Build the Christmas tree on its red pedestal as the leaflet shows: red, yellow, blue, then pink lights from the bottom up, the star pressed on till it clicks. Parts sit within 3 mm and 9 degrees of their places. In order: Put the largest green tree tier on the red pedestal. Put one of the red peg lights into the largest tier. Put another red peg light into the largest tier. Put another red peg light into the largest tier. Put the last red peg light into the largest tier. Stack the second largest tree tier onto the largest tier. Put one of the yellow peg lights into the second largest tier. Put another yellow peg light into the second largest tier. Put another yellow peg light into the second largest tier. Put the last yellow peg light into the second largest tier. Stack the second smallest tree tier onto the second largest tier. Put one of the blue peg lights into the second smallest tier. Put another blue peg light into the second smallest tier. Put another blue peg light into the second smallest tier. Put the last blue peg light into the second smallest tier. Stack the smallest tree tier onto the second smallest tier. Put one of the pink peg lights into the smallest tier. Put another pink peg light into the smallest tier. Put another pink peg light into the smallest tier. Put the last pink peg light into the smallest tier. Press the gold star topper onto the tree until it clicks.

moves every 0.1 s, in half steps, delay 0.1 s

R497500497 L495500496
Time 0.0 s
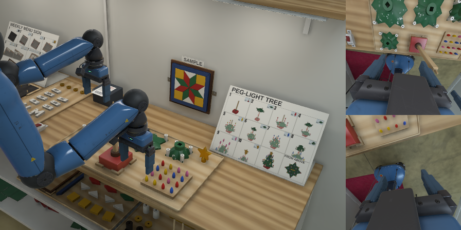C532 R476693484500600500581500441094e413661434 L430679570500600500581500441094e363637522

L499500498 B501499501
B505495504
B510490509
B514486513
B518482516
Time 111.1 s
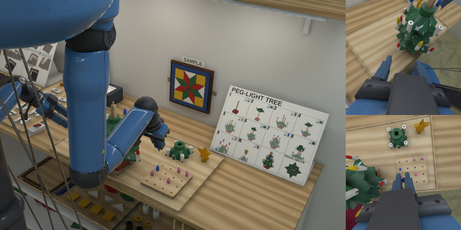C532 R490705533520591536588500452012e448662439 L403702561571569511515500401062e351662475

R421440508499494502500
R416446511499494502500
R411452512500494500500
R409460513500494500500
R408466517
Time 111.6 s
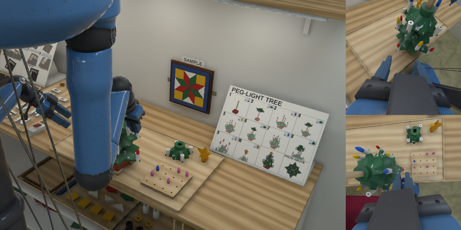C532 R466690536518591537590499457012e453662438 L403702561571569511515500401062e351662475

R405476520499496502500
R402488522499494502500
R413502521499494502500
R428512519499494502500
R454516514
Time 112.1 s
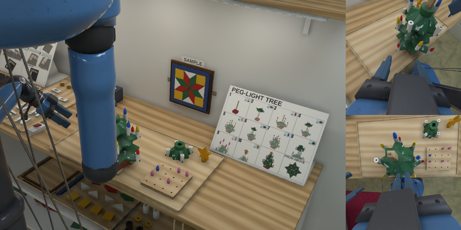C532 R442688541516591537592500461012e455663448 L403702561571570511515500401062e351662475

R479514507
R493508502502498501500
hold
hold
R500500500
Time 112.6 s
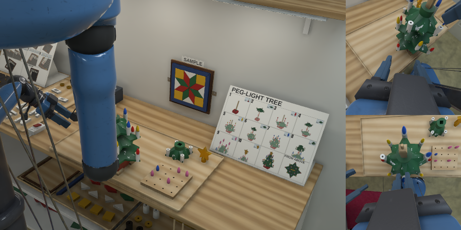C532 R440690542516591538592500462012e455663448 L403702561571570511515500401062e351662475

hold
hold
hold
R499500502
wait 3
R501504498
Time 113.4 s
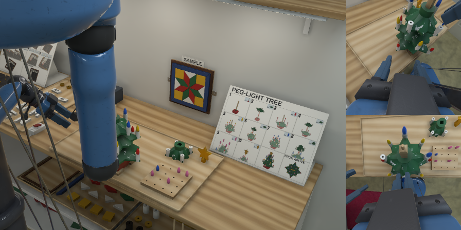C532 R439690542516591538592500462012e455663448 L403702561571569511515500401062e351662475

R501506496
R501508498
R500510500
R500512500
R500512500
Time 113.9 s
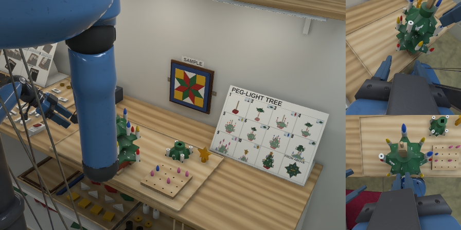C532 R440693542516591538592500462012e455663447 L403702561571569511515500401062e351662475

R498512499
R498510499
R500506500
hold
hold
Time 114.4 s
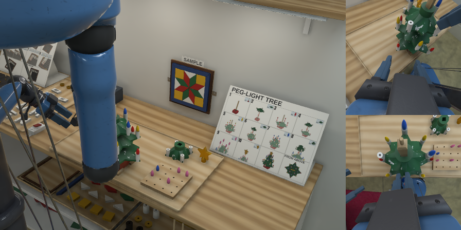C532 R439695542516591538592500462012e455663447 L403702561571569511515500401062e351662475

hold
R500500500498500499513
hold
hold
hold
hold
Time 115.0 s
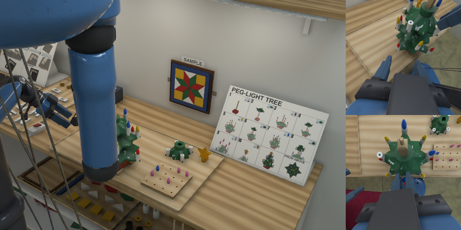C532 R439695542516591537592500462025e455663447 L403702561571569511515500401062e351662475

hold
R499492498
R499476498
R502462494
R505452491
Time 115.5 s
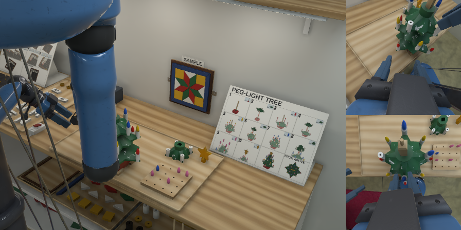C532 R439692541516591538592500462025e455663448 L403702561571569511515500401062e351662475

R525462486
R554484478
R578508475
R590526476
R592538479
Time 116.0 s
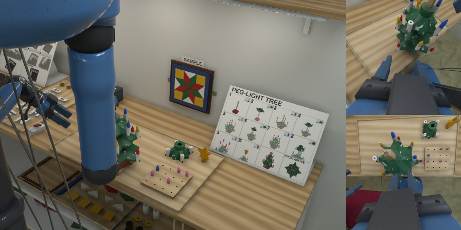C532 R453687536515591537593500462025e455662439 L403702561571569511515500401062e351662475

R589548486
R583556495
R576564503
R570574510
R564578515
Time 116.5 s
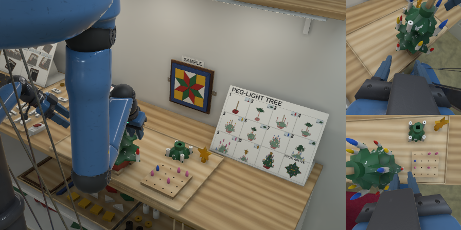C532 R476702535515591537593500462025e450662436 L403702561571569511515500401062e351662475

R557582519
R550586523
R542590527
R536592527
R524586519
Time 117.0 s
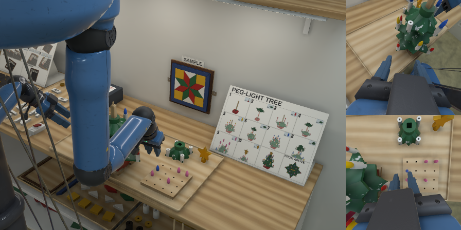C532 R490726541515591537592500462025e451663447 L403702561571570511515500401062e351662475

R508574509
R501556502
R498534499
R498516499
hold
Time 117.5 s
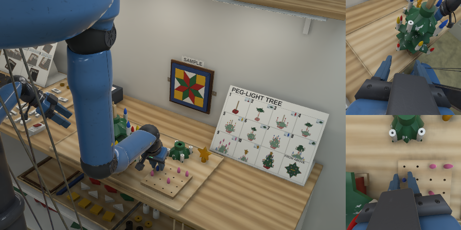C532 R492742542516591537592500462025e453663451 L403702561571570511515500401062e351662475

hold
hold
R500500500500500500475
hold
hold
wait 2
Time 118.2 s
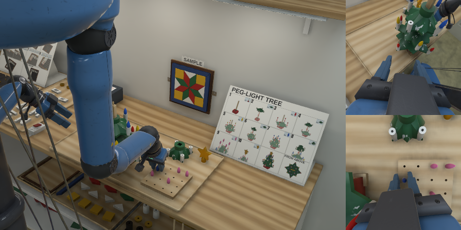C532 R492743542516591538592500462016e453663451 L403702561571569511515500401062e351662475

hold
hold
hold
R500492500
R500480500
R499462502
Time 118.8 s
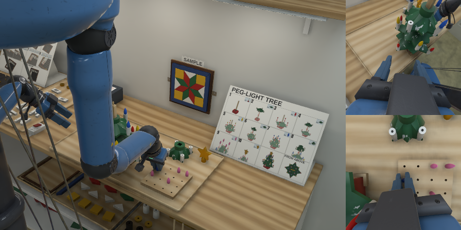C532 R492741542516591538592500462012e453663450 L403702561571569511515500401062e351662475

R499444502500502500500
R496426507
R489414518499504502500
R483408529
R477408535500504500500
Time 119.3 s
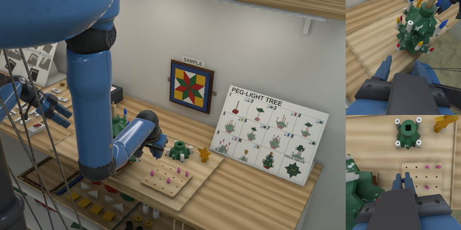C532 R490722545516591537592500460012e453663449 L403702561571569511515500401062e351662475

R470414539500504500500
R464418544500504500500
R457422546498504499500
R451426546500504500500
R443432546499504502500
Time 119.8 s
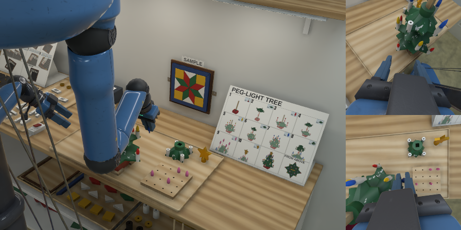C532 R481699557518591536590500456012e455663460 L403702561571570511515500401062e351662475

R437436544499504502500
R429442542500504500500
R421450535500504500500
R414462529500504500500
R408472521500504500500
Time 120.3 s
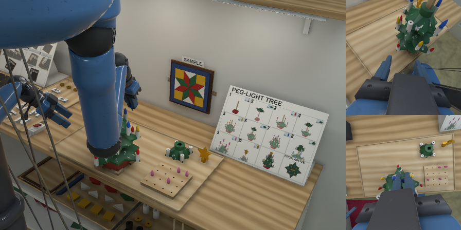C532 R461683568520591536588500452012e452660474 L403702561571570511515500401062e351662475

R404488509499504502500
R406508495499506502500
R421526485500506500500
R445542482502504501500
R470542483501502502500
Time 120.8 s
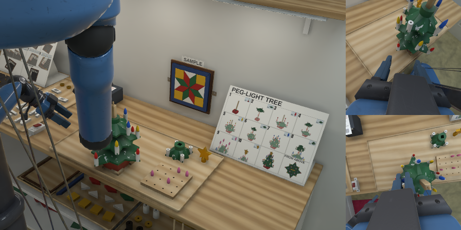C532 R437684568522591534585499448012e446660475 L403702561571569511515500401062e351662475

R490530491499502502500
R499516498
R500508500
hold
hold
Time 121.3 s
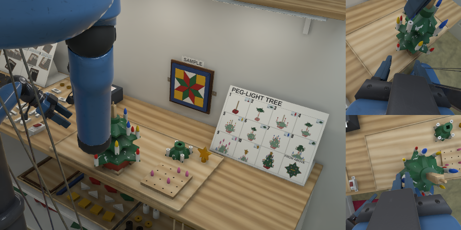C532 R434691566521592534585500447012e446660474 L403702561571570511515500401062e351662475

hold
hold
hold
R502498499
hold
hold
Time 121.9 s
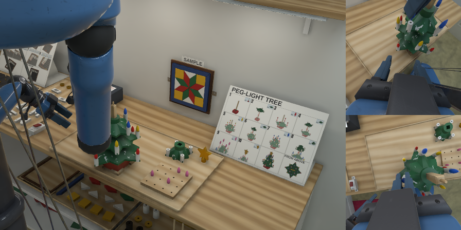C532 R435690566521592534585500447012e446660474 L403702561571569511515500401062e351662475

hold
R498502499
R498506499
R500508500
R501510498
R501512498
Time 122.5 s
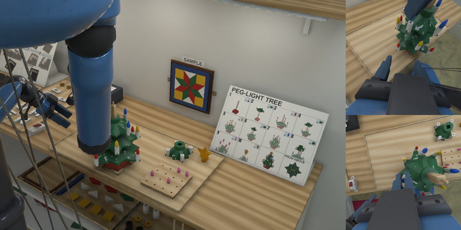C532 R434692566522592534585500447012e446660473 L403702561571569511515500401062e351662475

R500512500
R500512500
R500510500
R500506500
hold
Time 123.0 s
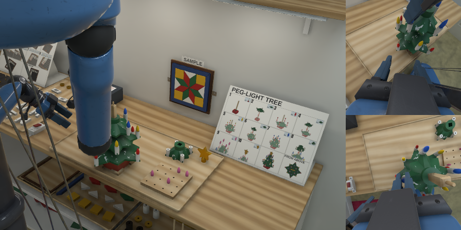C532 R434695566522592534585500447012e446660472 L403702561571569511515500401062e351662475

hold
R500500500500500500513
hold
hold
hold
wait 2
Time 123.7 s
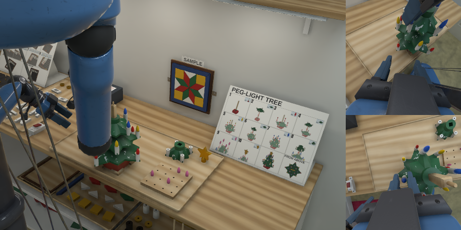C532 R434695566521592534585500447025e446660472 L403702561571569511515500401062e351662475

R501496498
R499482498
R497466497
R496446501502496499500
R500434508502494499500
R519442526503492497500
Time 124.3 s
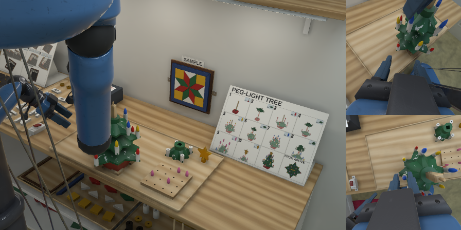C532 R434686566521591536586500448025e446660475 L403702561571569511515500401062e351662475

R545458544503490497500
R574484546503488497500
R593506537505488497537
R602522523505490497500
R602530513505490497500
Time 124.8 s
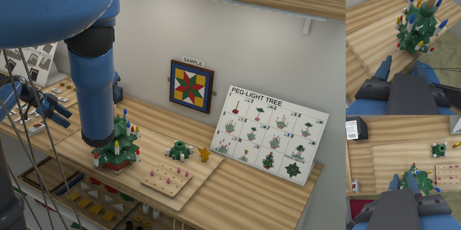C532 R452680576520589541590500457027e451659479 L403702561571569511515500401062e351662475

R600538506505490497500
R598542501505490497500
R594548498504490499500
R593552496504492499500
R592556493505492497500
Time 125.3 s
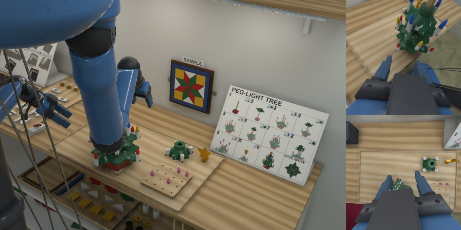C532 R479692578516587546594500466062e458660474 L403702561571569511515500401062e351662475

R588560490505492497500
R584564489505490497500
R582568489505490497500
R578572491504490499500
R569576493504490499500
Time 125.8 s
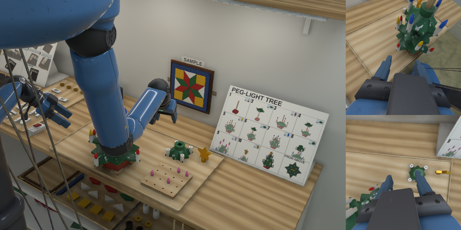C532 R503710575513585551597500475062e464660473 L403702561571569511515500401062e351662475

R554574493505490497500
R537566496505490497500
R517548499
R504528499
R498512499
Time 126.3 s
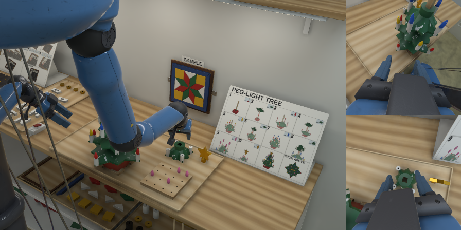C532 R514726575510583555598500483062e468658476 L403702561571570511515500401062e351662475

hold
R498500499
hold
hold
hold
R499512498502498501500
